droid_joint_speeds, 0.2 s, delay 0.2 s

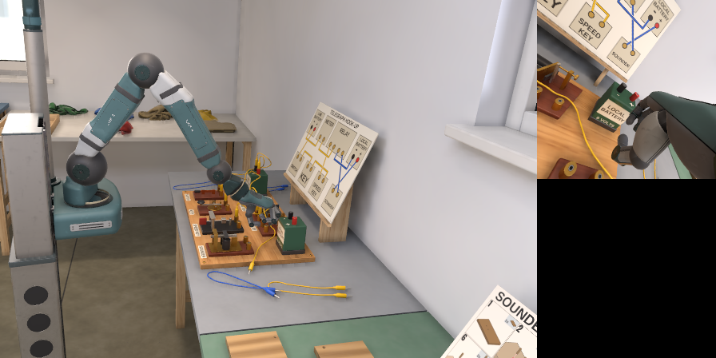R joints 21 25 124 -17 2, 570 -181 106, 18 -5 -98, 91 -38 19, 12, tips 17 28 106, 17 66 108, 6 43 74. Torso joints 649. Base. Camera 0 -1443 755, 39 86 -33, 92 -39 7

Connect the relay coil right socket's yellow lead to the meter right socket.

[0.16, 0.24, -0.21, 0.18, -0.73, 0.88, 0.000, 0.000, 0.000, 0.000, 0.000, 0.000, 0.000, 0.000, 0.000, 0.000, 0.000, 0.000, 0.00]
